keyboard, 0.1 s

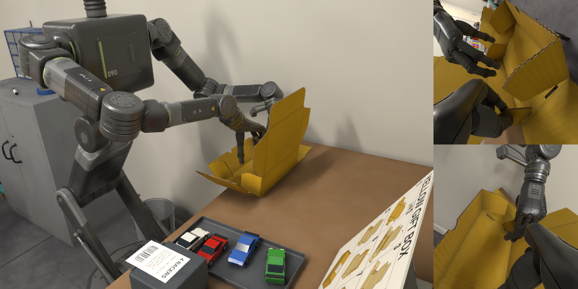R 93 510 1034, 19 97 -13, 68 -4 73, 96, tips 16 -12 123, 23 100 126, 6 107 125, -10 40 67, -21 39 60. L 213 537 1118, 47 80 -36, 52 8 85, 0, tips 14 -42 124, 16 -53 125, 6 -45 63, -10 -43 56, -22 -42 51. Base. Camera 1390, -2 41 91, 100 5 0

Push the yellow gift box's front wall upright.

R> a15 r5 w16 k2 l1 index 0 1 0
